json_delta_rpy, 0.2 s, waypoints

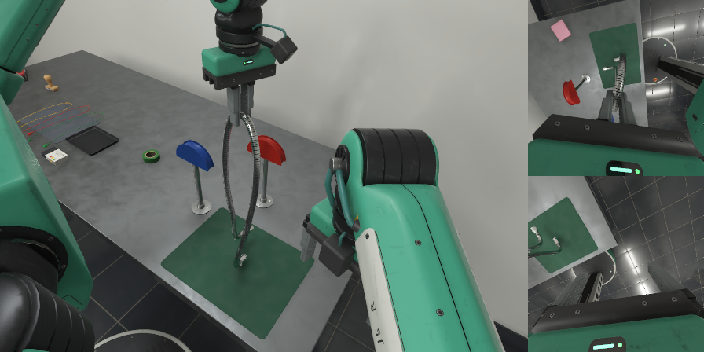R 409 -369 1200, 0 0 -100, 0 -100 0, 110. L 461 -72 1301, 0 0 -100, -100 9 0, 11. Camera 173 -466 1590, 50 56 -66, 77 -64 4

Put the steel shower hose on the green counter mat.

{"right": {"position": {"x": 0.2, "y": 0.3, "z": 0.1}, "rotation": {"roll": -0.1, "pitch": -0.1, "yaw": 0.0}}, "left": {"position": {"x": 0.0, "y": 0.0, "z": -30.0}, "grip": 0.00}}
